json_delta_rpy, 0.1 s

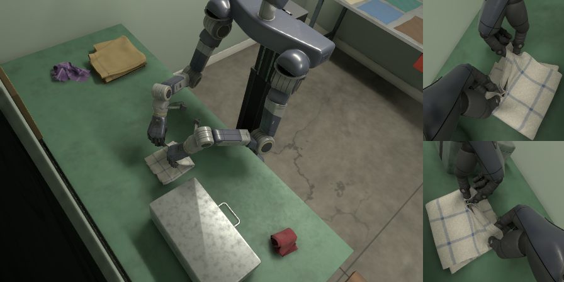R 500 -40 892, -10 4 -99, 79 61 -6, 0, tips 14 49 121, 20 58 126, 4 53 123, -13 50 122, -28 53 109. L 499 70 887, -10 -4 -99, -79 61 5, 0, tips 17 -47 121, 21 -58 126, 3 -54 125, -13 -50 122, -28 -53 109. Base. Camera 936 664 2041, -43 -40 -80, -77 63 10

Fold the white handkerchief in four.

{"right": {"position": {"x": 5.8, "y": -0.1, "z": -3.5}, "rotation": {"roll": -0.2, "pitch": 1.2, "yaw": 0.0}}, "left": {"position": {"x": 5.3, "y": -0.4, "z": -3.1}, "rotation": {"roll": 0.0, "pitch": 1.4, "yaw": 0.0}}}
